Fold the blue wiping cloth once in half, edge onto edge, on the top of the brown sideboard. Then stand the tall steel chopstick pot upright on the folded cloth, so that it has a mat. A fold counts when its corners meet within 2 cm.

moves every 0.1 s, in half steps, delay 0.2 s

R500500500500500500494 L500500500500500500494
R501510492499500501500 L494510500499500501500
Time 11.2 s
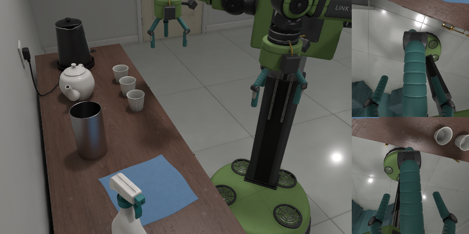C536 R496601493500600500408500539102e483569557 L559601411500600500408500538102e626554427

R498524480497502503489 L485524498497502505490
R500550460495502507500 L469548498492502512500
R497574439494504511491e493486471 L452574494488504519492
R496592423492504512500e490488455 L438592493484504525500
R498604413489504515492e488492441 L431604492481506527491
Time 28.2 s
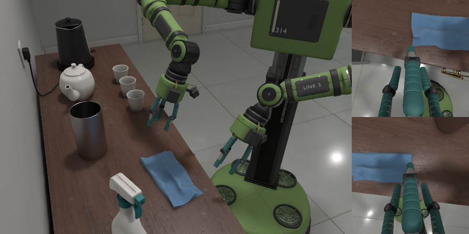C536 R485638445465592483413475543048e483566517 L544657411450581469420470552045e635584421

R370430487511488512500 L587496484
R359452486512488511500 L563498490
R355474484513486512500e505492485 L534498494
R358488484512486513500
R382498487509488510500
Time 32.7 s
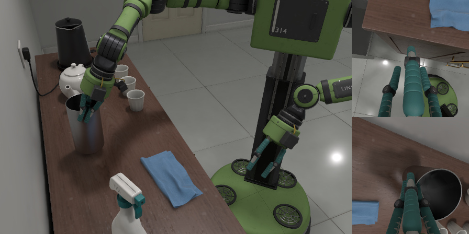C536 R436635439457589488412461528009e484568510 L559656408450581469420470552045e651582418

hold
hold
R503498500501500501500
hold
R512498495
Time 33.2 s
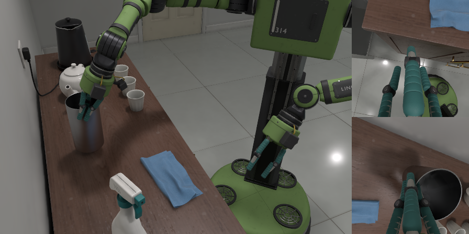C536 R436635439456589488412461528009e484568510 L559656408450581469420470552045e651582418

R531498486
R562498474
R596496460
R621496449e518478463
R634496443
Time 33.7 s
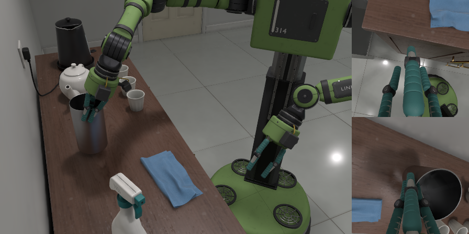C536 R443635435456589488412461528009e485567508 L558656408450581469420470552045e651582418

R638498442
R638500442
R638500442
R640498440
R641498442
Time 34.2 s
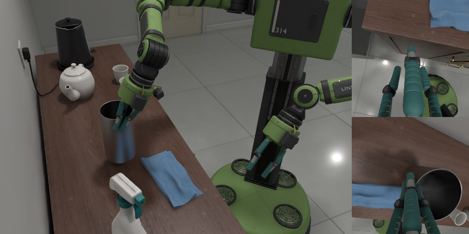C536 R472635423456589488413461529009e490564498 L559656408450581469420470552045e651582418

R641498442
R634504446
R618514452
R590526463
R554536479
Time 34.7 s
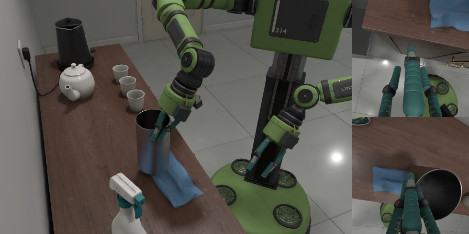C536 R497636412456589488413461528009e501564484 L559656408450581469420470552045e651582418

R523538490
R506534498
R501524501
hold
hold
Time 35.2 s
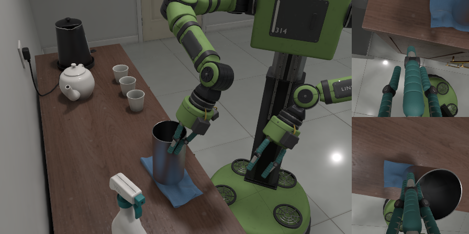C536 R502642410456589488412461528009e505568479 L559656408450581469420470552045e651582418

hold
R500498500
hold
hold
R500500500500500500511
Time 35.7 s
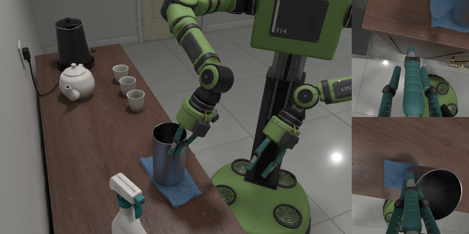C536 R502643410456589488412461528009e505568479 L559656408450581469420470552045e651582418

hold
hold
hold
R500500500500500500525
hold
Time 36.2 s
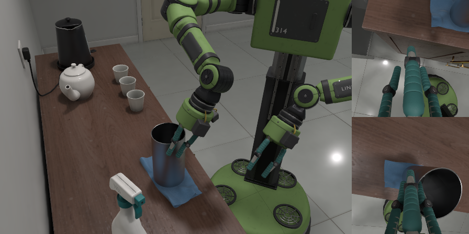C536 R502643410456589488412461528023e505568479 L559656408450581469420470552045e651582418

hold
hold
R504492502
R511476504e503478500
R522456507
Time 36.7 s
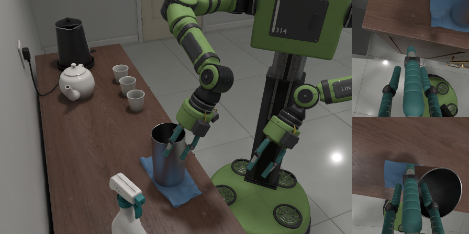C536 R502642410456589488412461528045e505568479 L559656408450581469420470552045e651582418

R532434509
R534422523
R529418544
R513426569
R499436589
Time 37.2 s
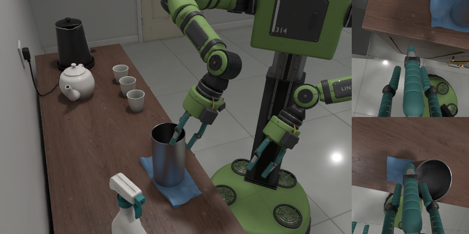C536 R508629414456589488412461528045e504560481 L559656408450581469420470552045e651582418

R492450590
R490464576
R494478551
R496490525503500500500
hold
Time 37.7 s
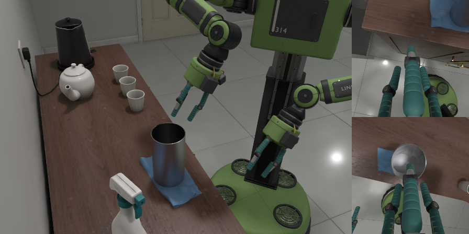C536 R507621428456589487412461528045e496553493 L559656409450581469420470552045e651582418

hold
hold
hold
hold
hold
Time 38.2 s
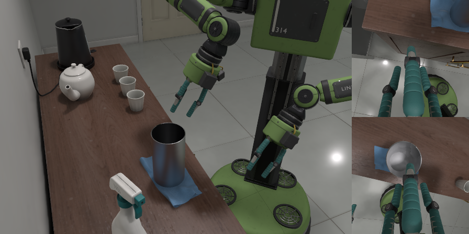C536 R506621429456589488412461528045e496553494 L559656408450581469420470552045e651582418

hold
R500500500
hold
hold
hold
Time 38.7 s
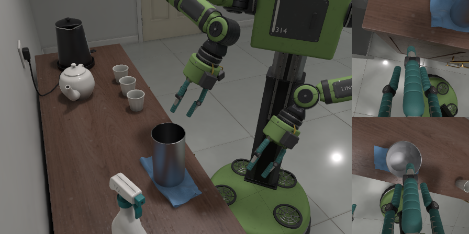C536 R506621429456589488412461528045e496553494 L559656408450581469420470552045e651582418

hold
hold
hold
hold
hold
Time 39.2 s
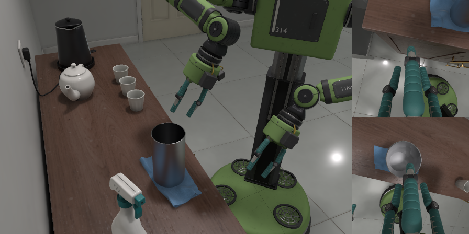C536 R506621429456589488412461528045e496553494 L559656408450581469420470552045e651582418

hold
hold
hold
hold
hold
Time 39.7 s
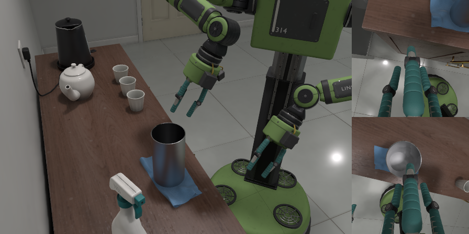C536 R506621429456589488412461528045e496553494 L559656408450581469420470552045e651582418

done
